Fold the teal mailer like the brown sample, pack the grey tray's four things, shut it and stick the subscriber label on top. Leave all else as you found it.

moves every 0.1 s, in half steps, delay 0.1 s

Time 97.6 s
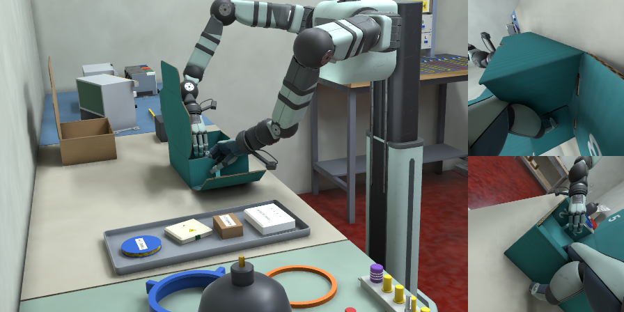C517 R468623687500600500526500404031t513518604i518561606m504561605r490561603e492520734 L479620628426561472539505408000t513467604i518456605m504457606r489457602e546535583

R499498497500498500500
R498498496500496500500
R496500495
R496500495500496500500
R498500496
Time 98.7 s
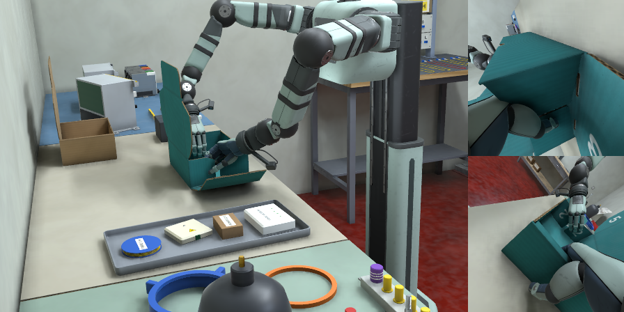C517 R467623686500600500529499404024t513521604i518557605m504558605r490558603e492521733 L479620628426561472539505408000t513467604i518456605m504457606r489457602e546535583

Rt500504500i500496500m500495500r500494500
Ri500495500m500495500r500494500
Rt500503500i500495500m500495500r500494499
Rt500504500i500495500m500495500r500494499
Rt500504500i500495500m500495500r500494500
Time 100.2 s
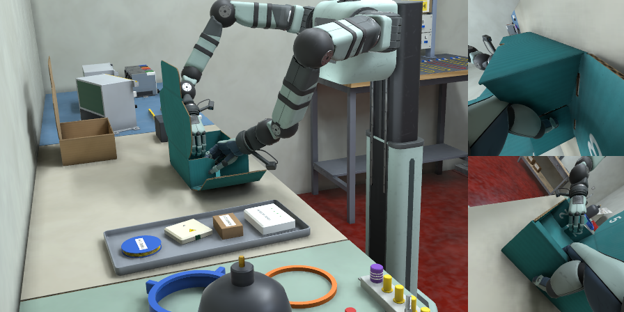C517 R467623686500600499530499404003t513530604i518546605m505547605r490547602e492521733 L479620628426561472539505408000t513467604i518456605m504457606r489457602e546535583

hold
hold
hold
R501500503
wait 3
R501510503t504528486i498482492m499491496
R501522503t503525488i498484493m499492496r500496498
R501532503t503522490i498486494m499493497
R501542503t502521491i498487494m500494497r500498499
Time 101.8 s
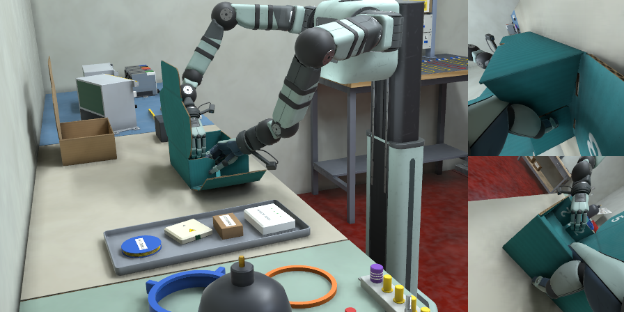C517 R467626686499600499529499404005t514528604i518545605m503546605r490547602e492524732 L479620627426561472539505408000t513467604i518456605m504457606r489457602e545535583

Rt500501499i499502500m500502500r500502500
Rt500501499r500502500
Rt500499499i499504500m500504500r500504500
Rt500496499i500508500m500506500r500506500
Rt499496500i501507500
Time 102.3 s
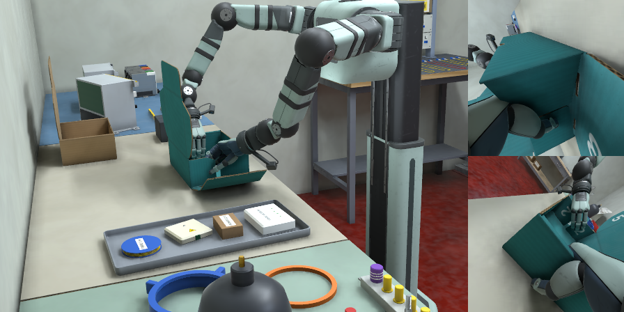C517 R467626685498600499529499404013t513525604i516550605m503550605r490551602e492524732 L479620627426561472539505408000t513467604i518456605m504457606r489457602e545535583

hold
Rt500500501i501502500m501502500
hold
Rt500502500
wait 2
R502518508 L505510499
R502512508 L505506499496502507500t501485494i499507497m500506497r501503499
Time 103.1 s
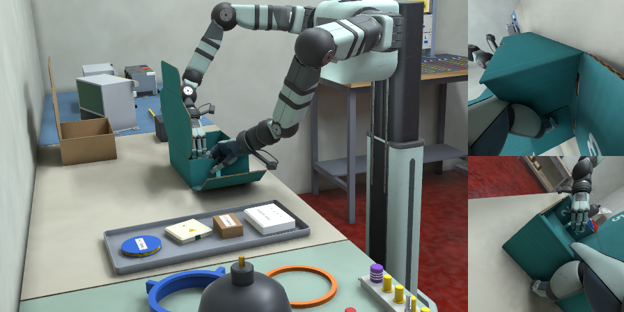C517 R467626685498600499529499404018t513524604i517555605m504554605r490555602e492524732 L479620627426561472539505408000t513467604i518456605m504457606r489457602e545535583

L504504498t500495498i499502499m500502499r500501500
R503512506 Lt500501500i500499500m500499500r500499500
hold
Li500499500m500499500r500499499
Lt499500500i500499500m500499500r500499500
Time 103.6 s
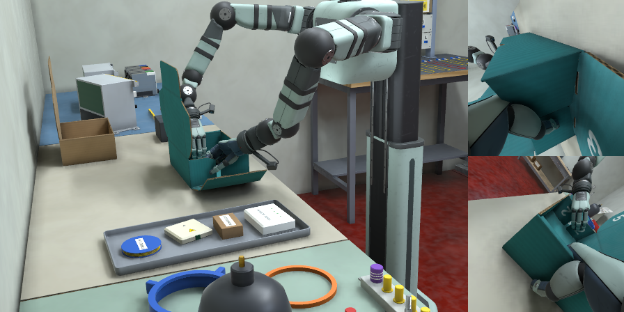C517 R467626685499600499529500404018t513524604i517555605m504554605r490555602e492523732 L480620627425560472539505408001t513469605i518455605m504456607r489456603e546535583

Lt500502500i500497500m500497500r500497500
Lt499507499i500493500m500492499r500492500
Lt499509499i500493500m500491499r500491500
Lt499508499m499493499r501493500
Lt500506500
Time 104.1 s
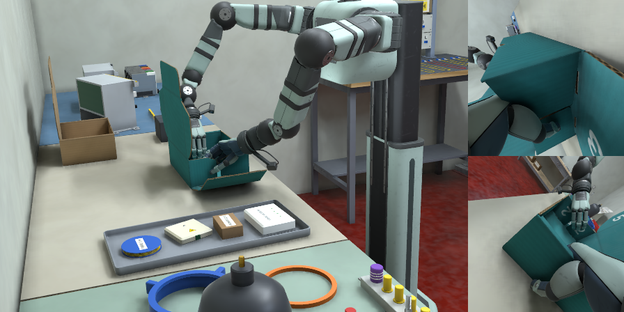C517 R467626685499600499529500404018t513524604i517555605m504554605r490555602e492523732 L480620627425559472538505408015t512476604i518449605m504448606r489448602e546535583

Li499499500
L504500500
L510464503t500500501
L517424503t500503501i500495501m500496500r500495500e526444478
L523406497502498501500t500505500i500492500m500493500r500492500e542430471
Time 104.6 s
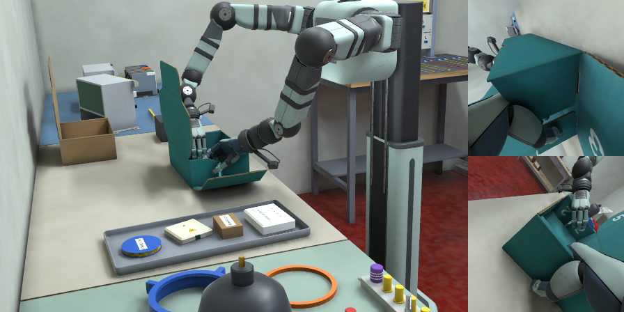C517 R467626685499600499529500404018t513524604i517555605m504554605r490555602e492523732 L481615627424559472538505408021t512480604i517447605m503446605r490446602e548529581

L528416484505494496500t500507500i500489500m500490500r500490500
L536448458519486483500t500509500i500488500m500489500r500490500
L545480434534476469500t500510500i500488500m500488500r500489500
L552494419541470461500t500512500i500488500m500488500r500488500
L554496411541468461500t500512500i500489500m500488500r500487500
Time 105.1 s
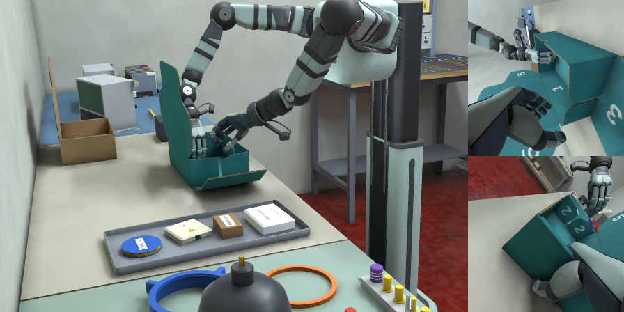C517 R467626685499600499529500404018t513524604i517555605m504554605r490555602e492523732 L491601617438574475551513415048t512491605i518431605m503431605r490431603e567514572

L555496409541468461500t500512500i500489500m500488500r500488500
L557494410544468461500t501512499i500491500m500489499r500489499
L557492410544468461500i500492500m500491500r500491499e585494485
L556492412542466460500i500494500e573502489
L549494427542466460500t500501500r500497500
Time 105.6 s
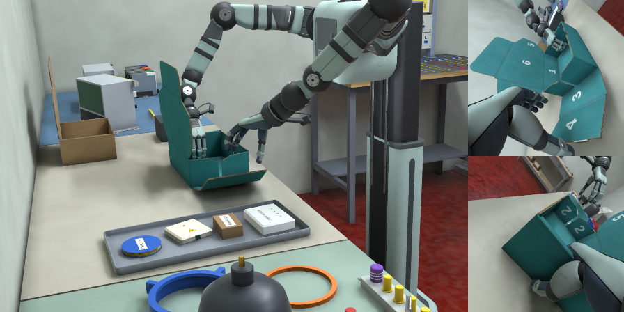C517 R467626685499600499529500404018t513524604i517555605m504554605r490555602e492524732 L507600594473596496578519441081t513508604i518415605m503414605r489414602e590511567

L540498442541468461500
L532522454536474465500
L525552461529478473500
L514582483525482477500
L504590505523484481500t500501500i500497499m500499500r500499500
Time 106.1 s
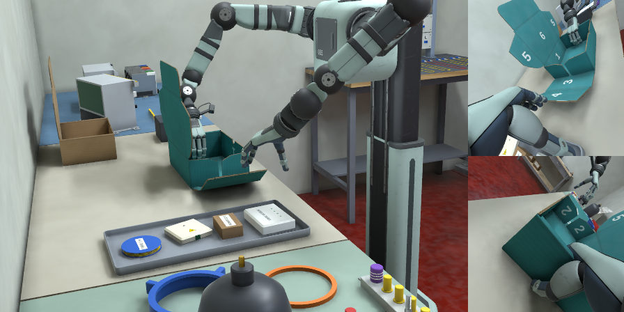C517 R467626685499600499529500404018t513524604i517555605m504554605r490555602e492524732 L517607581500597525594508467081t513508604i518415606m503413606r489412602e590517565

L500562512514490487500t500502500i500496499m500497500r500498500
Lr500498500
L500500504
Lt500501500
Lt500501500
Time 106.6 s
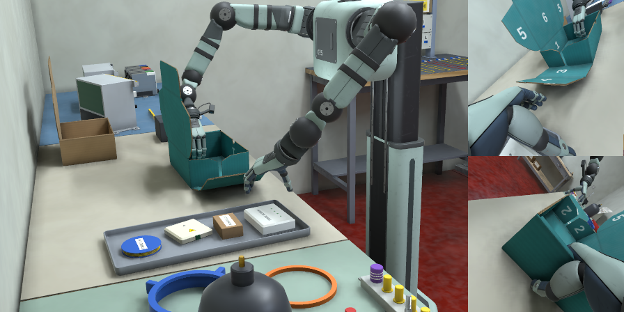C517 R467626685499600499529500404018t513524604i517555605m504554605r490555602e492524732 L518617583506594534596504473081t513510603i518411604m503410606r489410602e586522565

hold
hold
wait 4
L501496503
hold
hold
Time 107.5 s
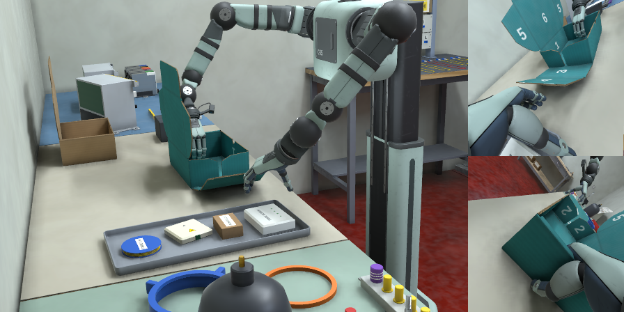C517 R467626685499600499529500404018t513524604i517555605m504554605r490555602e492524732 L518617583506594534596504473081t513511603i518411604m503410606r489410602e586522565

hold
L491488527499504506500
L482476552497508512500
L480476555500508521500
L482484543504508525500
L487494530508508530500
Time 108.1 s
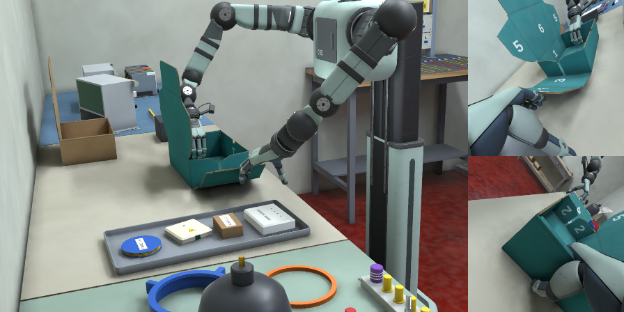C517 R467626686499600499529500404018t513524604i517555605m504554605r490555602e492524732 L514614591497594533594514469081t513511603i518411604m503410606r489410602e587522565

L489498524510508534500
L488500521509508536500
L485498521509508536500
L484496523511508537500
L484498523512508535500
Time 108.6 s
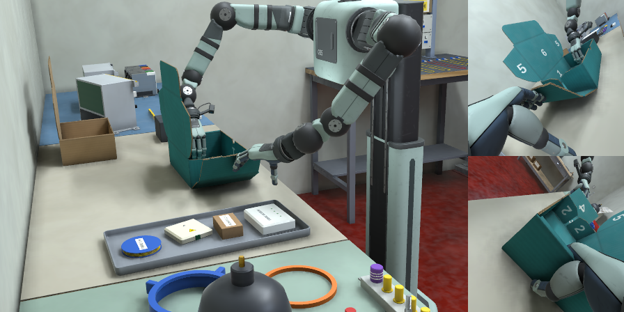C517 R467626685499600499529500404018t513524604i517555605m504554605r490555602e492524732 L509613597472586542582544465081t513511603i517412604m503410606r489410602e587532564

L483498525510508534500i501499500
L480498526510508534500
L476494533510506534500i501498499
L473492542511506529500
L470490552511506525500
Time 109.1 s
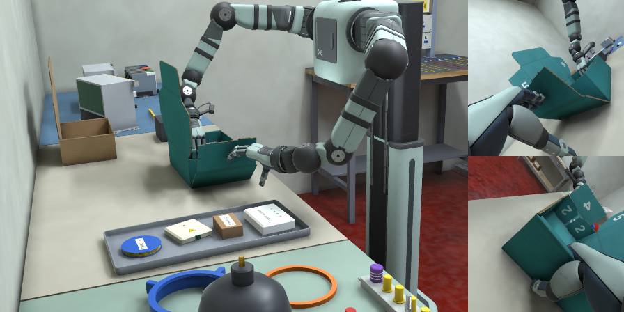C517 R467626685499600499529500404018t513524604i517555605m504554605r490555602e492524732 L505612602453572551565568465081t513510603i518412605m503410606r489410602e581543565

L466490559510506519500
L462492561507508516500i500496499
L458494564504510514500i500495499
L457498563498516511500
L459500559493520508500t500499500i500501500m500502499r500502500
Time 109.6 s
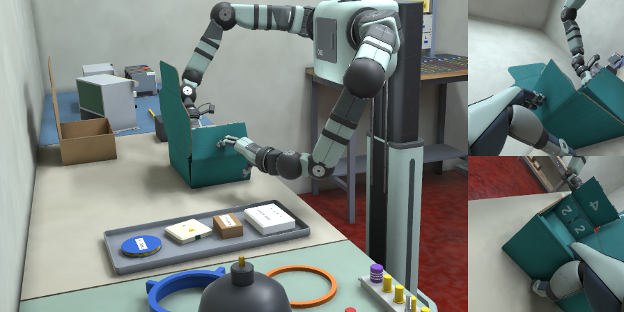C517 R467626685499600499529500404018t513524604i517555605m504554605r490555602e492524732 L494609618445558561547581466081t513510603i518410604m503410606r489410602e567554572

L466504547487522502500t500498501i500502501m500501500r500503500
L473508535482520499500t500489503i500506502m500503500
L476512530480520498500t500499500i500501500r500501500
L476514530480518495500t500498501i500502501r500502500
L483516525476516489500i500501500m500499500r500503500
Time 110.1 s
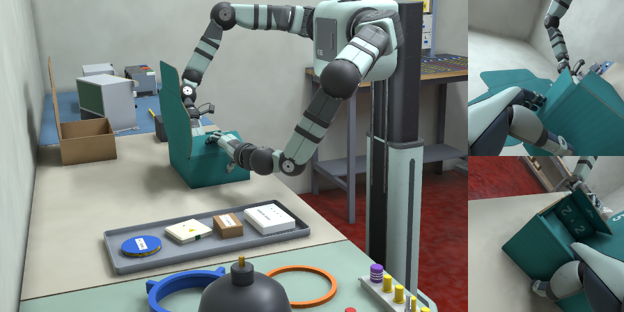C517 R467626685499600499529500404018t513524604i517555605m504554605r490555602e492524732 L486611628456564563538577448080t513506605i517413605m503413605r489413602e556552578

L493516517471512483500t500493501i500504501m500501500r500505500
L498518511471510483500t500492502m500502500e479450504
L499516509472508484500m500504500e479458509
L500514507477508484500t500494501i500504501m500504500r500502500
L501512505479506488500r500502500
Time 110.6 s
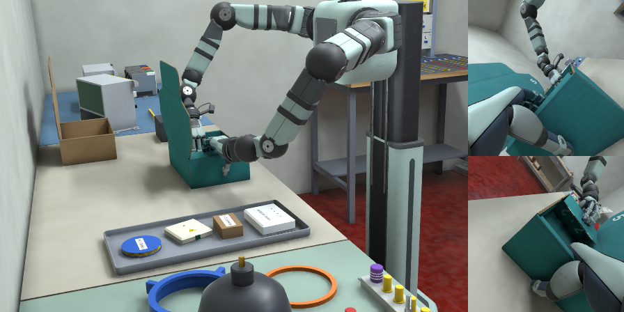C517 R467626685499600499529500404018t513524604i517555605m504554605r490555602e492524732 L485615631471582549540557429075t512502606i517415605m503414605r489417602e550540580

L502512504483506490500r500503501
L502510504483506490500t501497500i500503501r500503501
L503510502483506490500m500502501
L503508502482504492500t501498500m500501501
L503508502483504493500t500498500m500501500r501500500
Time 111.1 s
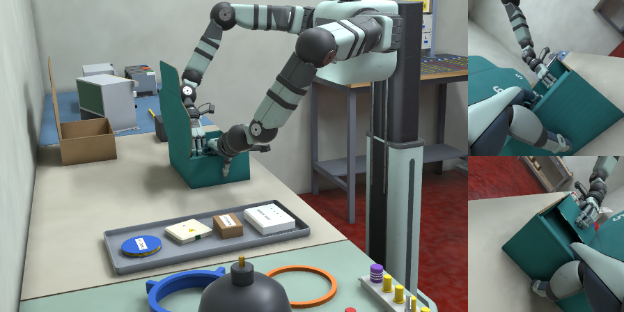C517 R467626685499600499529500404018t513524604i517555605m504554605r490555602e492523732 L485618631481591537541541419068t513498606i517418606m503417606r489419602e545533583

L502506501483506493500t500498500
L503506499486506492500
L503504499490504494500i501502500
L504504498490504497500t500499500r499500500
L501502498490504497500m500501500
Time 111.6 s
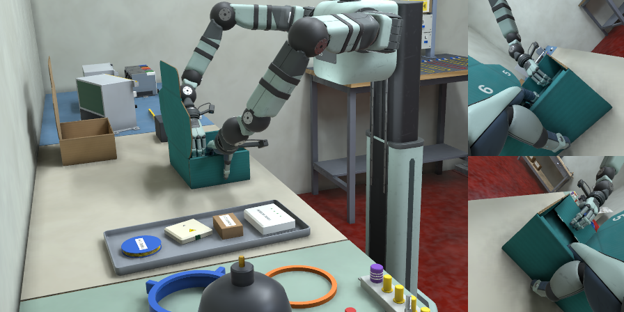C517 R467626685499600499529500404018t513524604i517555605m504554605r490555602e492523732 L486620630488595527540530413065t513496606i517419606m503418605r490419602e543529586

L504502498490504497500i500502500
L504502498491504495500t500499500i500503500
L504502498491504495500
L502502497492504498500
L505502496494504499500m500502500
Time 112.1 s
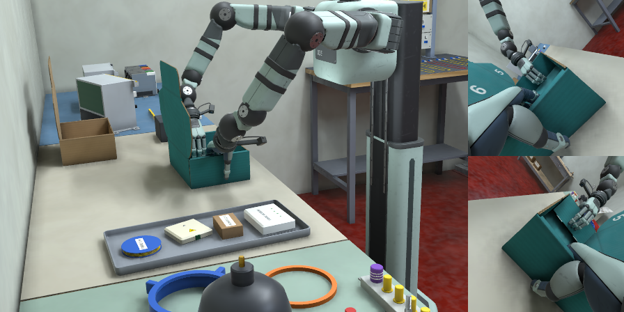C517 R467626685499600500529500404018t513524604i517555605m504554605r490555602e492523732 L487620629492598520537522410064t513495606i517419606m503418605r489419602e541526589

L505502496495502497500
L504500498
L501500498497500498500t500499499i500503500
L501500498490500497500
L500502500482500494500i500504500
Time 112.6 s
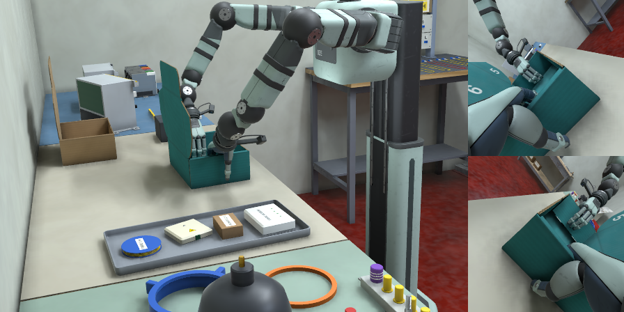C517 R467626685499600500529500404018t513524604i517555605m504554605r490555602e492523732 L487621628494599515536517408062t513494605i517419605m503418605r489419602e540523590

L501502503477500491500t500498500i500506501m500504500
L501502503477500491500t500497500i500506501m500505500
L501504503477500491500t500496500i500506500
L500508500479500492500m500503500
L500510500487502495500t500497500i500504500m500503500
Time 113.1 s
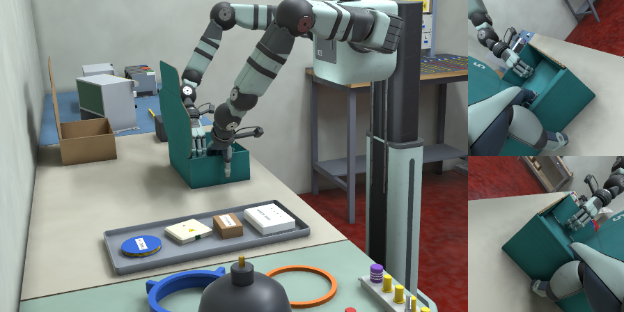C517 R467626685499600500529500404018t513524604i517555605m504554605r490555602e492523732 L488621627500600498537498407055t513491605i517424606m503422605r489419602e536517597

L500510500t500496499i500504500m500504500
L502506497507500504500t500496499i500505500m500504500
L502502497515500506500t500496499i500505500m500504500
L502500497513500505500t500496500i500506500m500504500
Li500506500m500504500
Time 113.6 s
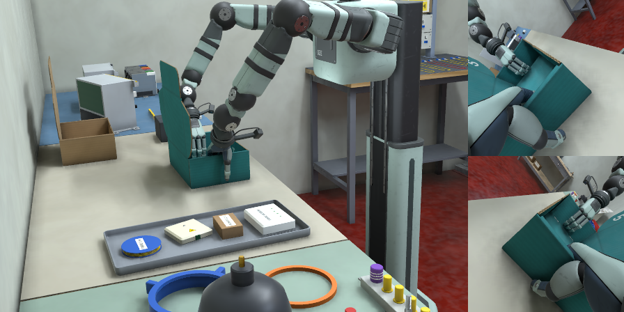C517 R467626685499600500529500404018t513524604i517555605m504554605r490555602e492523732 L488623627500600499536499407046t513485604i517428605m503427605r489419602e536520596

Lt500497500i500506500m500504500
Lt500496499i500507499m500505499
L502500501t500494499i500507499m500505499r500501500
Lt500493499i500508500m500505500
Lt500493499i500508500m500505500
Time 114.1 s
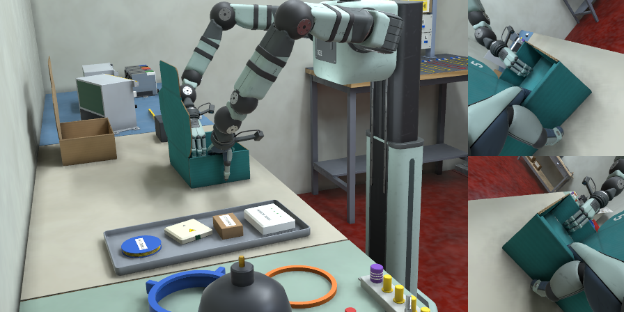C517 R467626686499600499529500404018t513524604i517555605m504554605r490555602e492523732 L488623627499600500536500407034t513479603i517433605m503432605r489419602e536520596

Lt500493499i500509500m500505500r500501500
Lt500493498i500510498m500506499r500502500
Lt500493498i500510498m500507499
L501500503t500496499i500508498m500505499r500502500
L499500509500498500500t499507502i501500500m501500500r501500500
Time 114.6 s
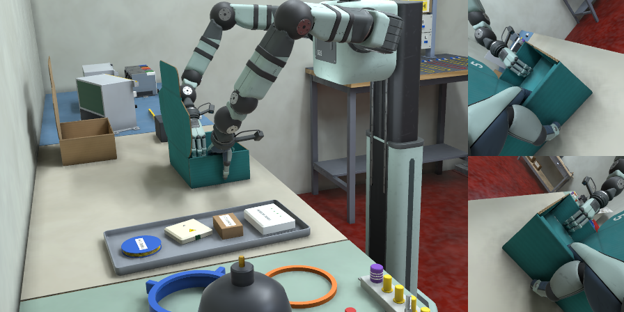C517 R467626686499600499529500404018t513524604i517555605m504554605r490555602e492523732 L488623627499600500536501407025t513473603i517436605m503435605r489421602e536520596

L500500512t500493498i500507499m501503499r500503500
Lt503477491i500514497m500507498r500506500
Lt505466483i499519495m500509497r500510500
Lt505468484m500508498r500511500
L500498504t504468484i499518495m500509498r500511500
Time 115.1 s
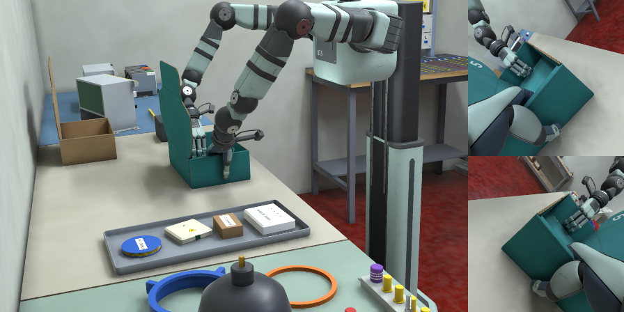C517 R467626685499600500529500404018t513524604i517555605m504554605r490555602e492523732 L488624628499600500537501407023t513475603i518439605m503438604r489427602e536520597

L498498503r500511500
L498498503r500509500
hold
L500498504t505470485i500517495m501509498r500503500
Rt500504499i501500500r500497500 Li500517495r500506498
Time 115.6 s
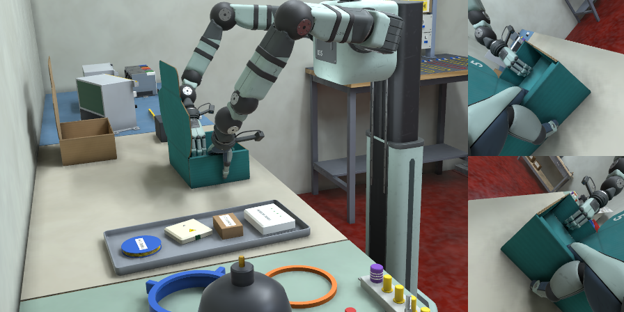C517 R466626686499600500529500404019t513522604i517553605m504554605r490555602e492524733 L488624627499600500537501407012t513468602i517444604m503443604r489442602e536520596

Rt501509498i500498500m500499500r500495500 L501496503m500508498r500506498
Rt501512497i500496499m500498499 L500496504t504473485i499515495m500507498
Rt501512497 Lr500503500
Rm500499500 Lt504473484
Rt501510498i500499500 Lm500506498
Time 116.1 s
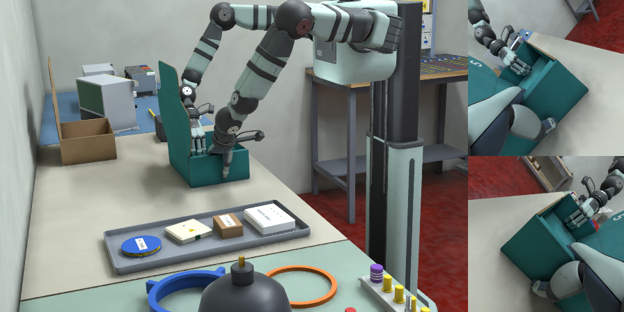C517 R466626686499600500529500404015t512524604i517550604m504553604r490550602e492524732 L488624627499600500537500407004t513465602i518449604m504448603r489447601e536520596

Rt500500501i500505501m500502501r500505500 Lr501504499
Lt504474486
Ri500505501m499503501 Lt502487494i499507498m500503499r500502500
Ri500504502 Lt500500499i500499500m501500500r499500500
Ri501504502m499503502 Lt500501500m500499500r499499500
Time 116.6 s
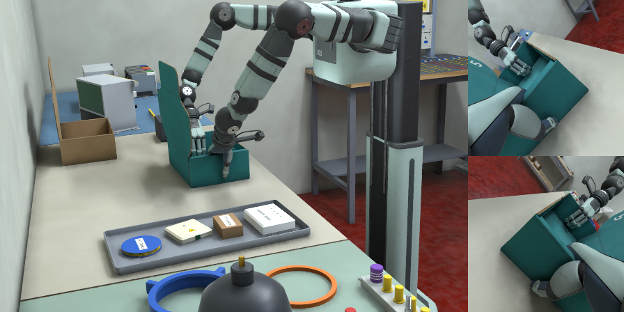C517 R466626686499600500529500404018t512522605i517552604m503553604r490554602e492524732 L488624627499600500537500407005t513465602i518448604m504447604r490447602e536520596

Rt501503499i501504502 L500498504500500500500r500498500
Ri501505502 Lt500499500i500499500m500498500
Ri500506501m500502501 Lt500499499i500498500m500498500r500498500
Rt501504499 L500498500t500501499i500497500m500497500r500497500
Ri500506501 Li500498500m500499500r500498500
